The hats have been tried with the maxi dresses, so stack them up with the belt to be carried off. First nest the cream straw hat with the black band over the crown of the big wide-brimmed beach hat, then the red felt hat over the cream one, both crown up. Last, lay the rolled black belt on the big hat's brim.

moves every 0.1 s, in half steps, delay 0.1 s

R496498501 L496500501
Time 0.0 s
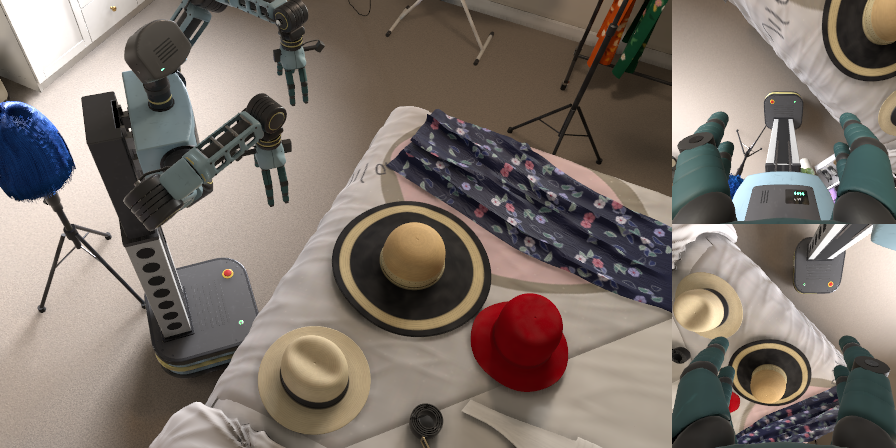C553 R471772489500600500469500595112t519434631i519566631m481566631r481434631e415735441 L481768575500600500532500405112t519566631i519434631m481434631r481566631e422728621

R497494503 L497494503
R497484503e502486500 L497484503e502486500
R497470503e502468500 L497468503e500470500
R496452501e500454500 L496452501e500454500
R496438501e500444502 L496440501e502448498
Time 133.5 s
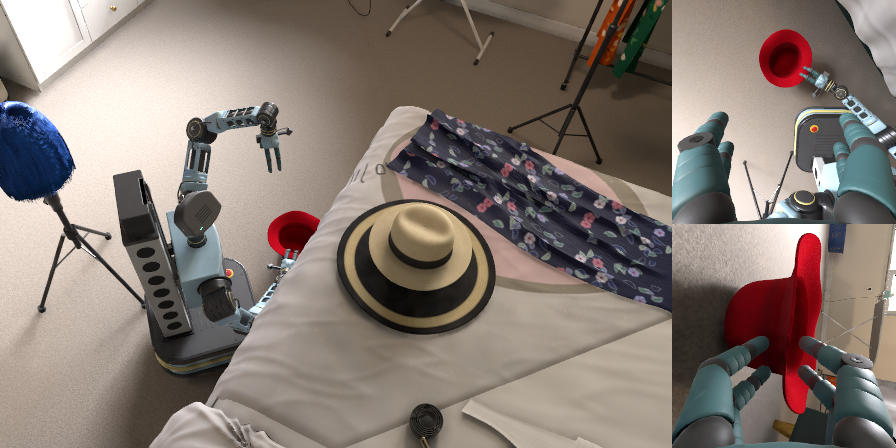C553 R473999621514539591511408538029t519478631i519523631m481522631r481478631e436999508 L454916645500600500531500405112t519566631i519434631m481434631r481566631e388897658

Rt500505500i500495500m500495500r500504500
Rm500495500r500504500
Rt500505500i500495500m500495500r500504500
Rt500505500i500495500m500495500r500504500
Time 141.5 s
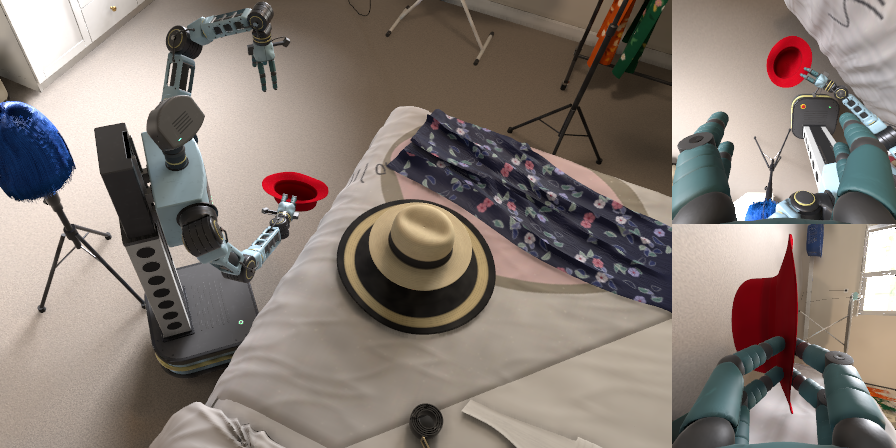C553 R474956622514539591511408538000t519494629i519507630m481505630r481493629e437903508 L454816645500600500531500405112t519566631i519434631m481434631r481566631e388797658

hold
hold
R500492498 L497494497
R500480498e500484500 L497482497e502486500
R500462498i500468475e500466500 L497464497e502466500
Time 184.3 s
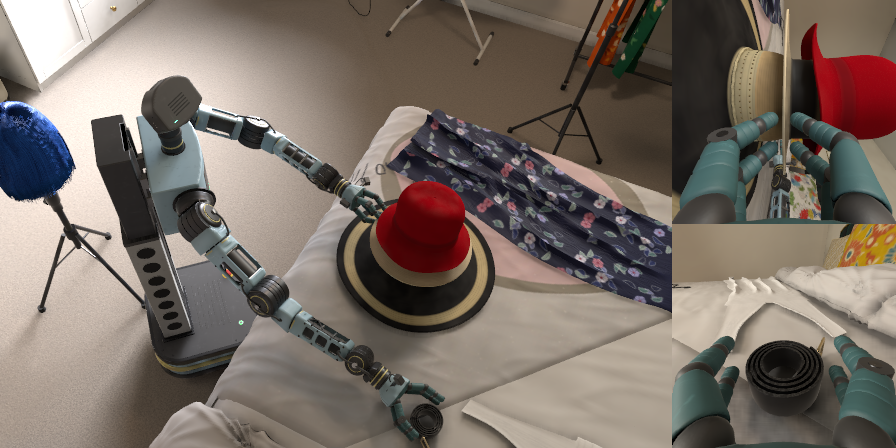C553 R572872376576518438437500423100t519442631i519559631m481558631r481441631e466851453 L549855528577507436505400495012t518514631i519486631m481485631r481514631e445848609

Rt500511500i500489500m500489500r500511500
Rt500511500i500489500m500488500r500512500
Rt500502500i500496500m500496500r500505500
Rt500510500i500483500m500480500r500520500
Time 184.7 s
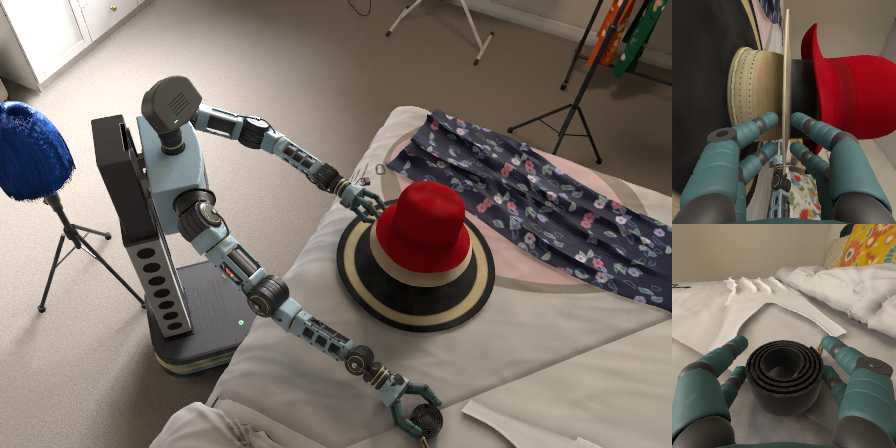C553 R572872376576518438437500423072t519457631i519545631m481549631r481451631e466851453 L549855528577507436505400495012t518514631i519486631m481485631r481514631e445848609

Rt500520498i500467495m500462495r500539495
Rt500530494i500455488m500448488r500552488
Rt500520496i500467491m500452490r500548490
Rt500486501i500521502m500491500r500509500
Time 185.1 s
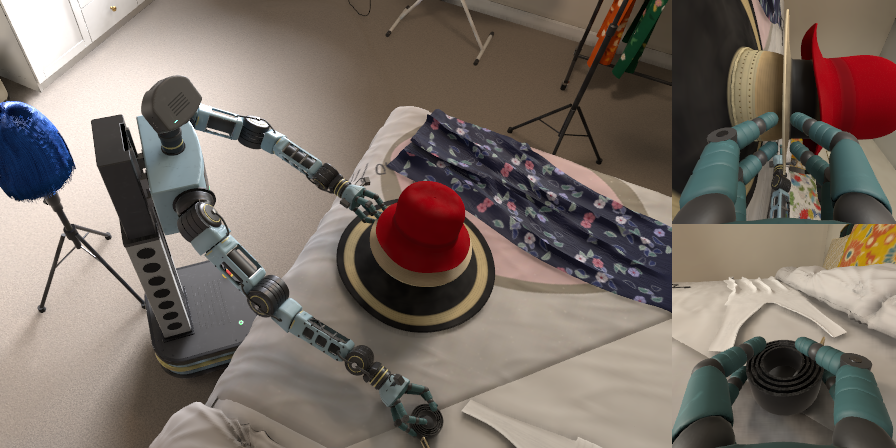C553 R572872376576518438437500423017t519479628i519512627m481548631r481452631e466851453 L549855528577507436505400495012t518514631i519486631m481485631r481514631e445848609

Rm500490500r500510500
Rm500488499r500512499
Ri500516501m500486499r500515499
Rm500484499r500516499
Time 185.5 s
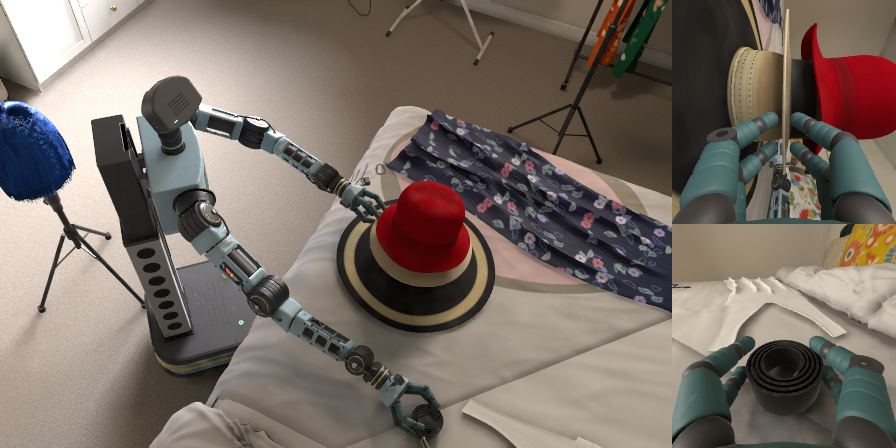C553 R572872376576518438437500423059t519461631i519536631m481548631r481451631e466851453 L549855528577507436505400495012t518514631i519486631m481485631r481514631e445848608

Rm500483499r500518499
Rm500481499r500519499
Rm500479499r500521499
Rm500478499r500522499
Rm500476499r500524499
R492488500m500475499r500525499
R484462502500496498500m500473498r500527498
R476434512500492498500m500472498r500528498e439514448
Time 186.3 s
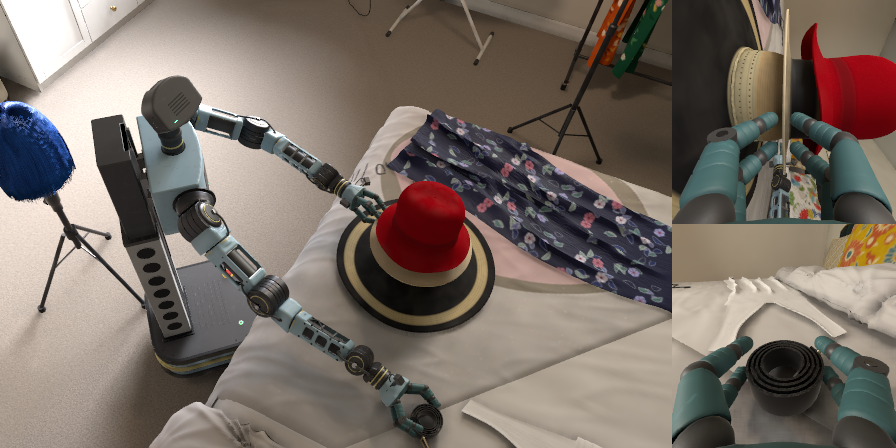C553 R572872376576518438437500423063t519460631i519540631m481548630r481452630e466851452 L549855528577507436505400495012t518514631i519486631m481485631r481514631e445848609

R468416530500486500500m500470498r500530498e418512435
R464416549500482500500m500469497r500531497e411504434
R455434572500476500500m500467497r500532497e402504438
R448456590500470500500m500466496r500534496
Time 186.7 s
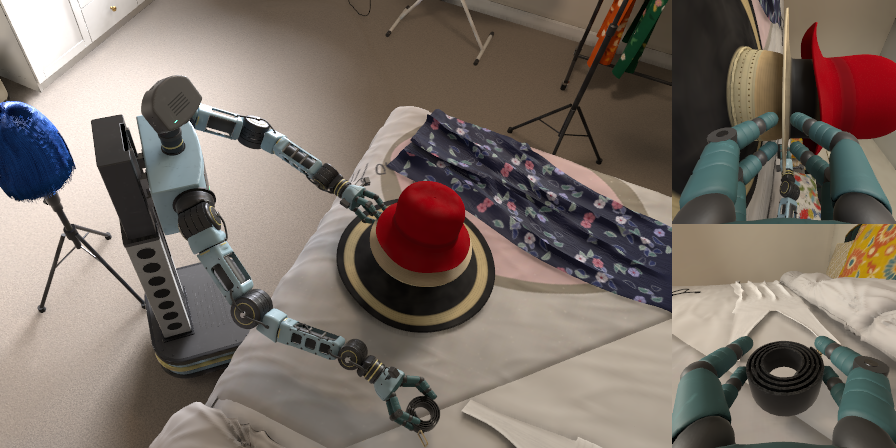C553 R567860379580518442441500419063t519460631i519540631m481548630r481452630e454854443 L549855528577507436505400495012t518514631i519486631m481485631r481514631e445848608

R442476605500466500500m500465496r500535496
R435486611500464500500m500463495r500536495
R431490614500466498500m500462495r500538495
R429490614500466498500m500461494r500539494e405510489
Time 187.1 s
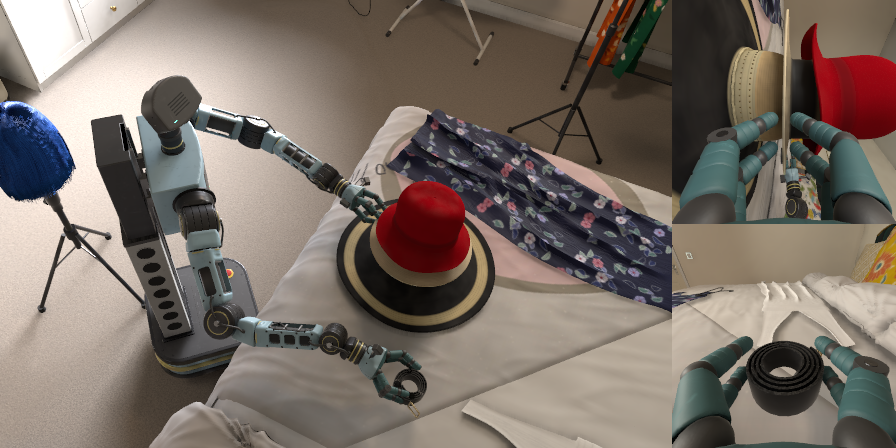C553 R559855395589518457457500410063t519460631i519540631m481548630r481452630e436856435 L549855528577507436505400495012t518514631i519486631m481485631r481514631e445848609

R432490616500466498500m500459494r500540494e410502492
R432490616500466498500m500458493r500541493e414494493
R432490616500466498500m500457493r500543493e419492496
R431492614500468498500m500456492r500544492e423486497
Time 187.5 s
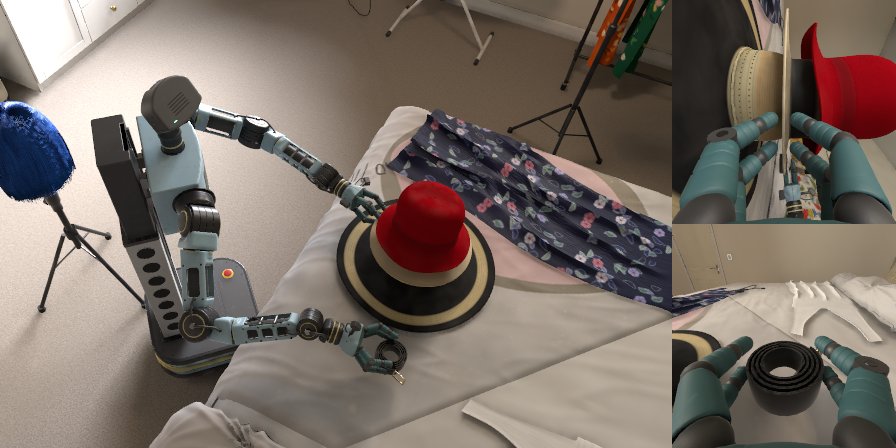C553 R547854415595518476475500403063t519460631i519540631m481547631r481452630e419858434 L549855528577507436505400495012t518514631i519486631m481485631r481514631e445848608

R432492616500468498500m500455491r500545491
R432492616500466500500m500454490r500546491
R432492616500466500500m500452490r500547490
R433492613500466498500m500452489e442478505
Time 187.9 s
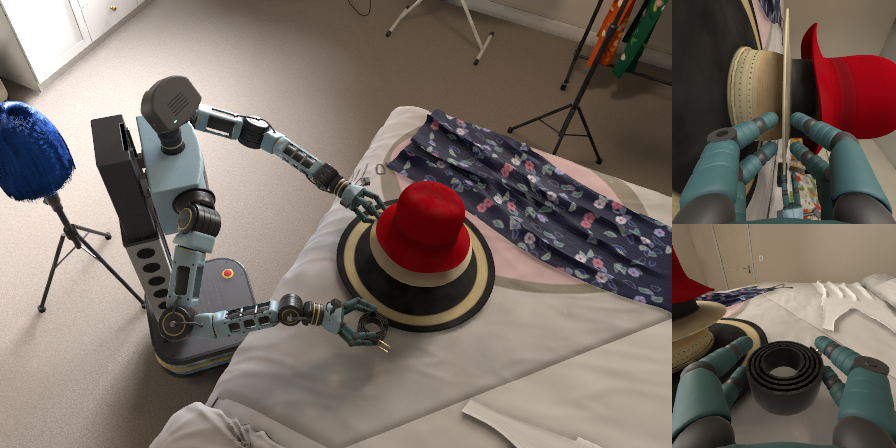C553 R536854435598518494494500400063t519460631i519540631m481547631r481453631e406856434 L549855528577507436505400495012t518514631i519486631m481485631r481514631e445848608

R439494612500464498500r500548489e449486509
R446494606500464498500e459492509
R461498593500470498500e478506513
R481504578502480498500e498528517
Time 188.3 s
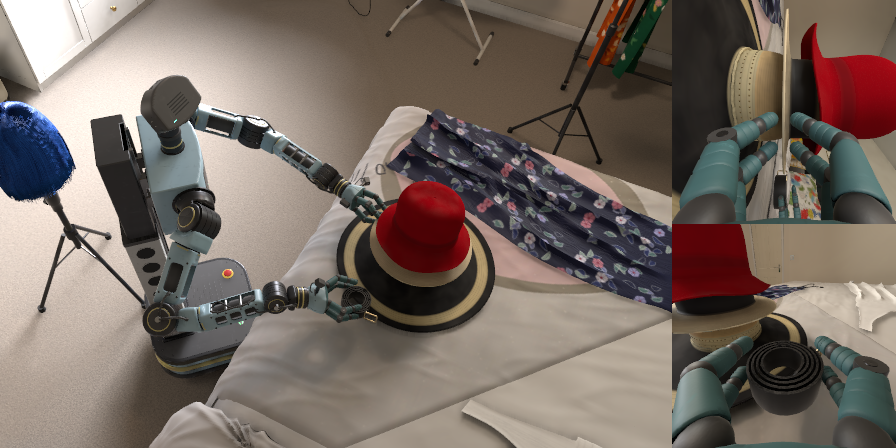C553 R525853455597518514514500401063t519460631i519540631m481547631r481453631e397854435 L549855528577507436505400495012t518514631i519486631m481485631r481514631e445847608

R504514565e521546522
R523522556e538554522
R536526549500498500500e550552522
R545528543
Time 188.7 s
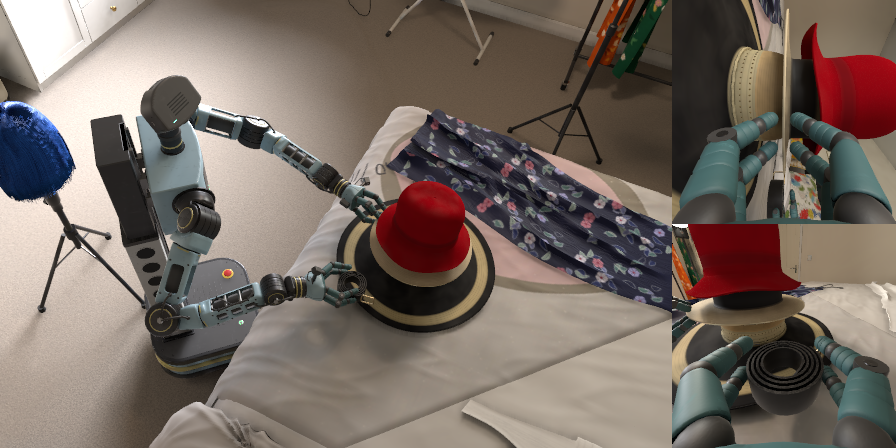C553 R525856467596517522522500402063t519460631i519540631m481547631r481453631e398860439 L549855528577507436505400495012t518514631i519486631m481485631r481514631e445848608

R547528537
R544526533
R530516522
R513508511
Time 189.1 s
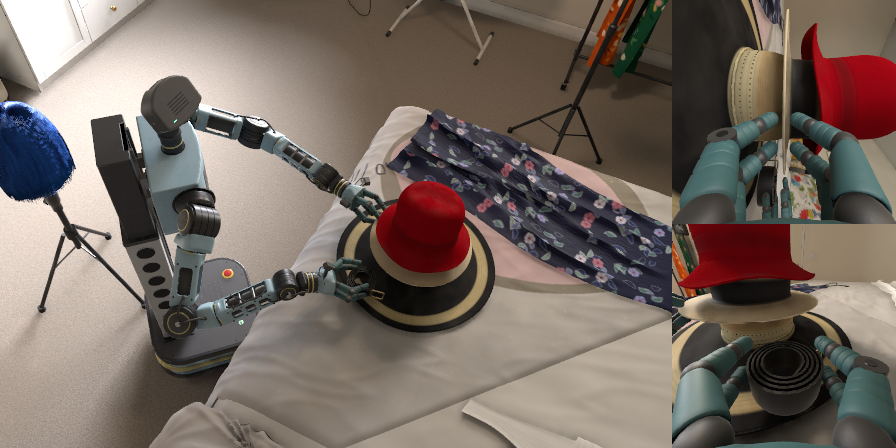C553 R533861474596517522523500403063t519460631i519540631m481547631r481453631e407868443 L549855528577507436505400495012t518514631i519486631m481485631r481514631e445848608

hold
hold
hold
R498496500
R498498502
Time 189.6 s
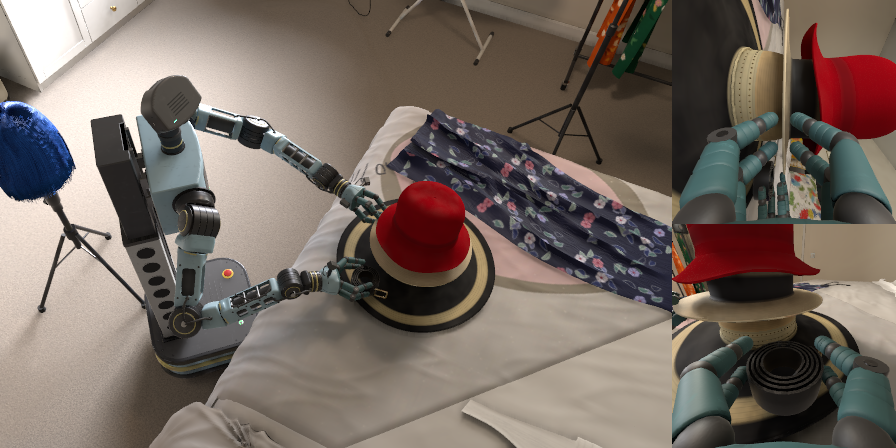C553 R535863475596517523523500403063t519460631i519540631m481547631r481453631e410870444 L549855528577507436505400495012t518514631i519486631m481485631r481514631e445848608

R501500504
R503506505
R503508505
R503508505
R503508505
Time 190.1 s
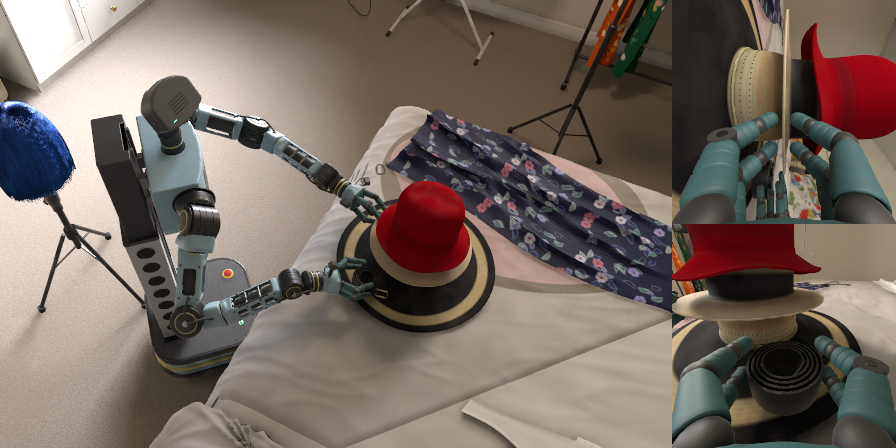C553 R536864476596517522523500403063t519460631i519540631m481547631r481453631e410870445 L549855528577507436505400495012t518514631i519486631m481485631r481514631e445848608

R505508505
R503510503
R501510504
R498510502
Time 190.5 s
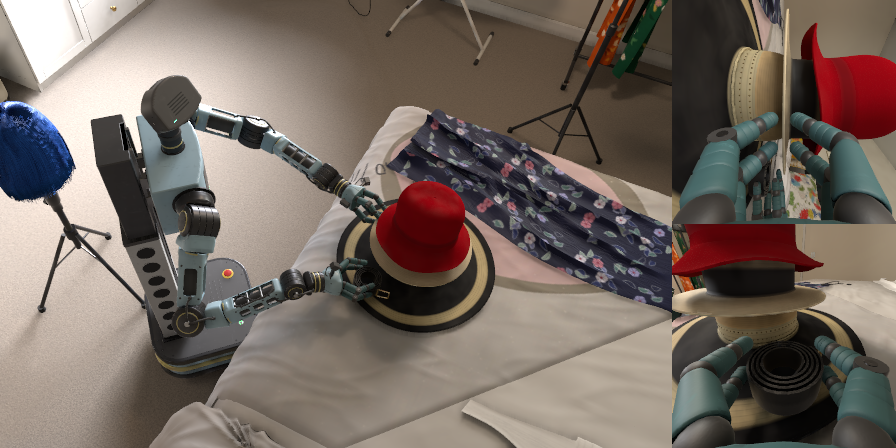C553 R537865477596517522523500403063t519460631i519540631m481547631r481453631e411871446 L549855528577507436505400495012t518514631i519486631m481485631r481514631e445848608

R498508502
R498506500
R496504501
R496504501
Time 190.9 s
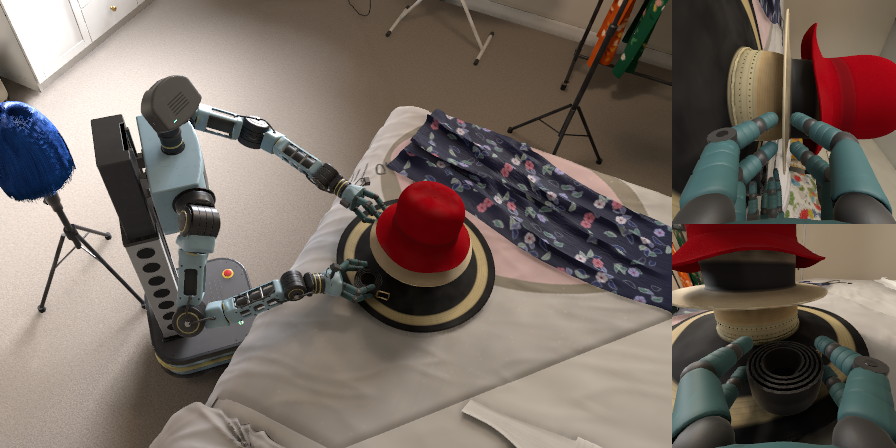C553 R537867477596517523523500403063t519460631i519540631m481547631r481453631e411872446 L549855528577507436505400495012t518514631i519486631m481485631r481514631e445848608

R496504501
R498498500
hold
hold
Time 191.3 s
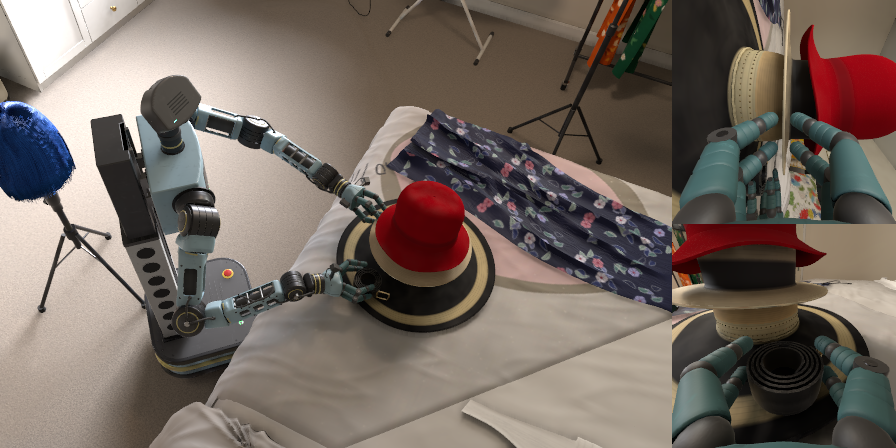C553 R537868477596517523523500403063t519460631i519540631m481547631r481453631e411872446 L549855528577507436505400495012t518514631i519486631m481485631r481514631e445848608

hold
hold
hold
Rt500496500i500504500m500455491r500545491
Rt500484500i500516500m500465499r500535499
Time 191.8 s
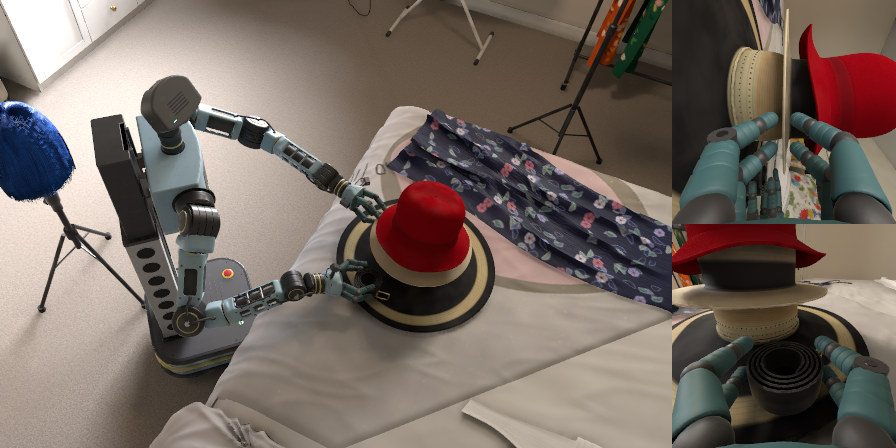C553 R537867477596517523523500403063t519460631i519540631m481547631r481453631e411872446 L549855528577507436505400495012t518514631i519486631m481485631r481514631e445848608

Rt500479500i500521500m500472503r500528503
Rm500474504r500526504
Rm500477504r500523504
Rm500479502r500521502
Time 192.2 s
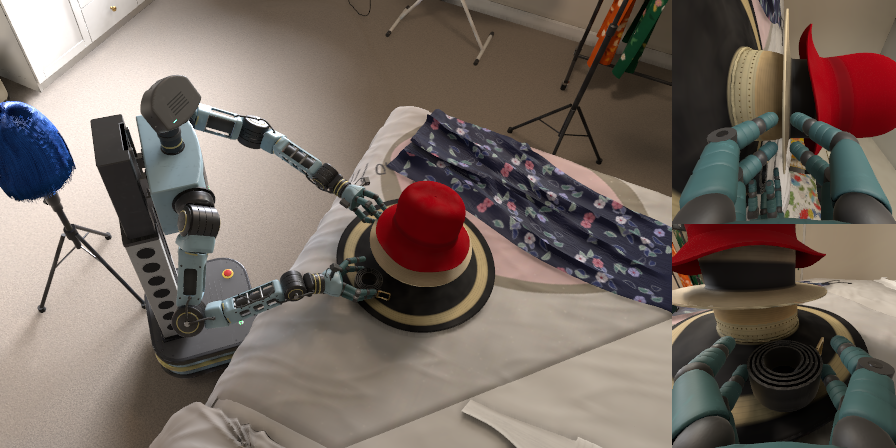C553 R537867477596517522523500403102t519440631i519559631m481548634r481452634e411872446 L549855528577507436505400495012t518514631i519486631m481485631r481514631e445848608

Rm500482502r500518502
Rm500484501r500516501
Rm500487501r500513501
Rm500490500r500510500
Rm500492500r500508500
Rm500495499r500505499
Rt500497500i500503500m500499500r500501500
Rt500495500i500505500m500505500r500494500
Rm500509500r500491500
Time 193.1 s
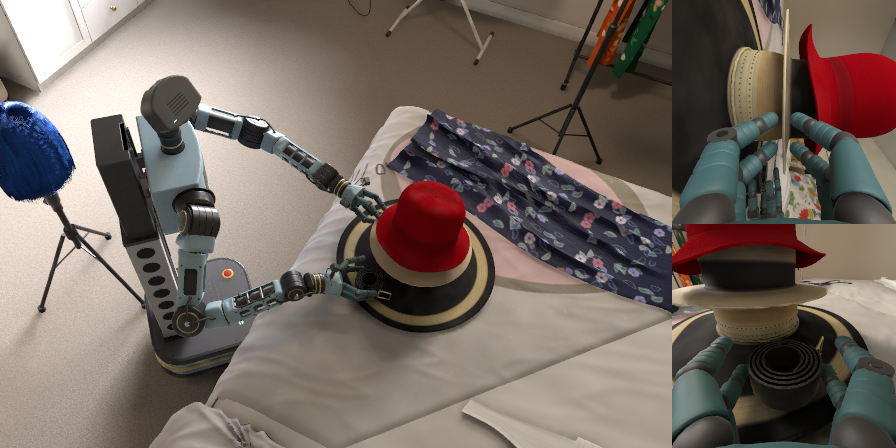C553 R537867477596517523523500403109t519437631i519562631m481549635r481451635e411872446 L549855528577507436505400495012t518514631i519486631m481485631r481514631e445848608

Rm500511499r500489499
Rm500512497r500488497
Rm500509497r500491497
Rm500507497
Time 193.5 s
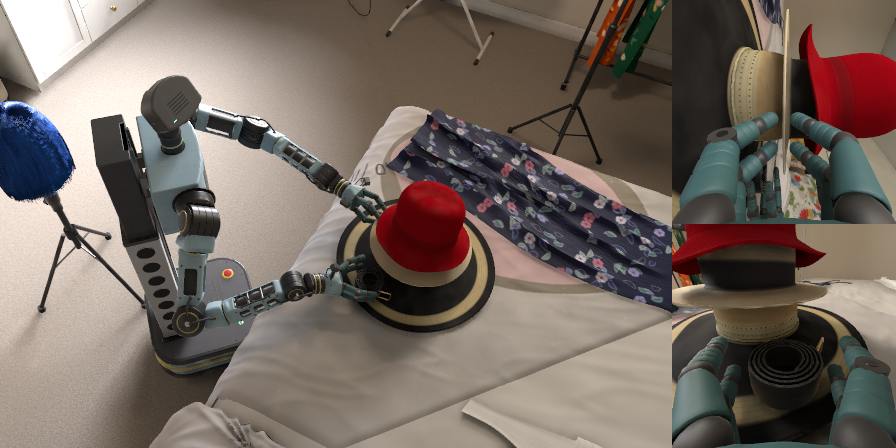C553 R537868477596517522523500403112t519434631i519566631m481561633r481439633e411872446 L549855528577507436505400495012t518514631i519486631m481485631r481514631e445848608

Rm500504498r500496498
Rr500498499
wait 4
R500500500
hold
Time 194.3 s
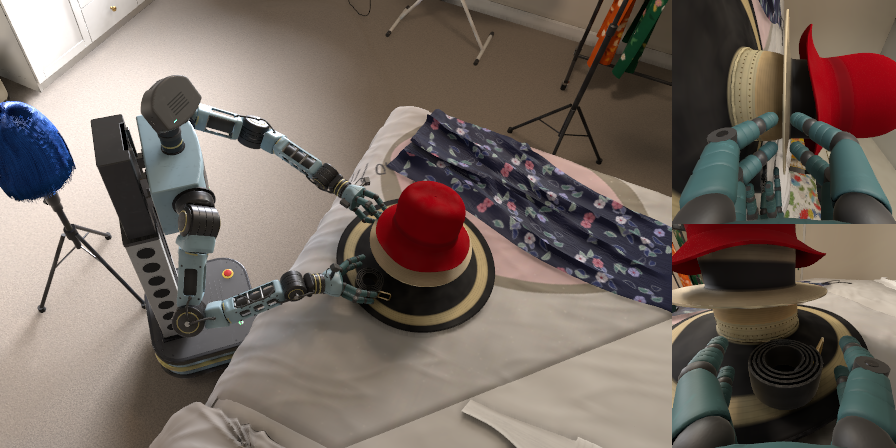C553 R537868477596517522523500403112t519434631i519566631m481566631r481434631e411872446 L549855528577507436505400495012t518514631i519486631m481485631r481514631e445848608

hold
hold
R479494499 L484498512t500502500i500498500m500498500r500502500
R462490494 L472498521t500514500i500486500m500486500r500514500
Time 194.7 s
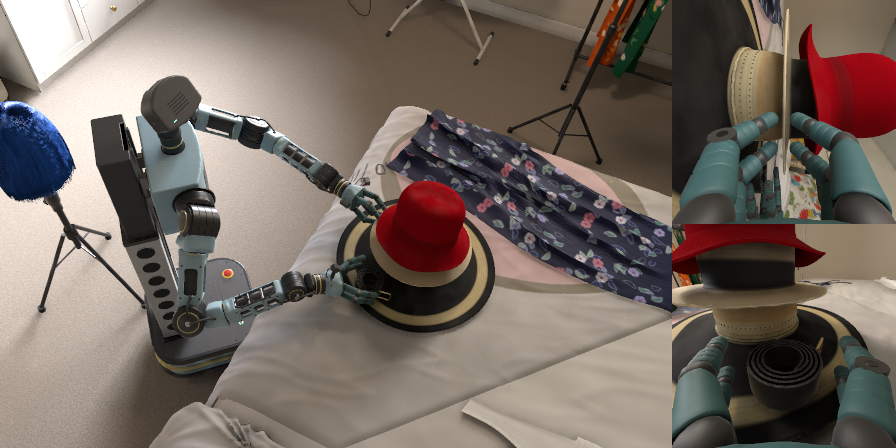C553 R537868477596517523523500403112t519434631i519566631m481566631r481434631e411872446 L549855528577507436505400495012t518514631i519486631m481485631r481514631e445848608

R450484489 L464498531t500526500i500474500m500475500r500525500
R450478487 L460496534
R458466477498498500500 L460498532
R466452467500496500500 L462498531
